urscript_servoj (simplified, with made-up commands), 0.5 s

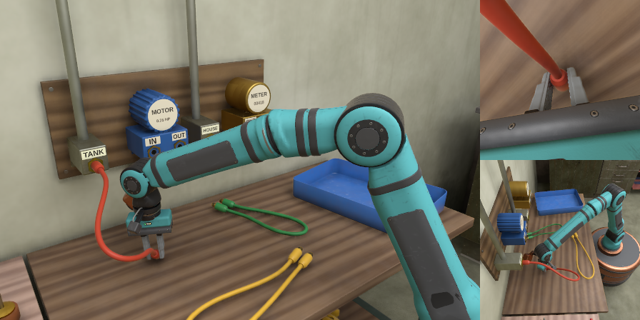R joints -30 22 91 -2 69 67, 738 383 770, -3 -5 -100, 59 80 -6, 23. Camera -101 778 1392, 72 -59 -37, -64 -77 -1
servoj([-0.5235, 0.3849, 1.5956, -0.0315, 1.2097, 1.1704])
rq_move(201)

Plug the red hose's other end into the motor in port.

servoj([-0.5520, 0.3019, 1.6146, -0.1824, 1.1844, 1.1143])
rq_move(255)
